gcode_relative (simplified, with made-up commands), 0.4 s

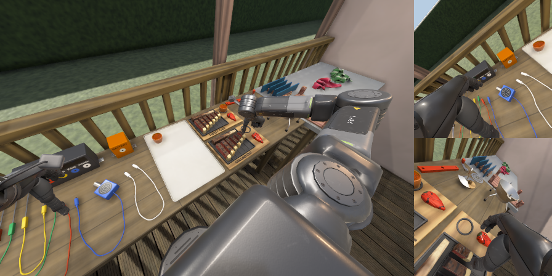R 316 -585 90, 0 1 -100, -3 -100 -1, 67, tips 15 6 124, 24 87 125, 6 87 125, -10 40 66, -21 39 60. L 417 143 235, 0 0 -100, -100 1 0, 96, tips 15 12 123, 21 -106 124, 4 -106 125, -13 -107 122, -28 -104 102. Base. Head -41 47. Camera 73 -54 612, 48 -45 -76, -65 -76 3

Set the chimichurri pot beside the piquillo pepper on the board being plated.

T1 G91 G1 X67.9 Y87.1 Z-0.2 A-0.1 B0.0 C5.7 S66.3
T2 G91 G1 X0.5 Y0.2 Z-0.3
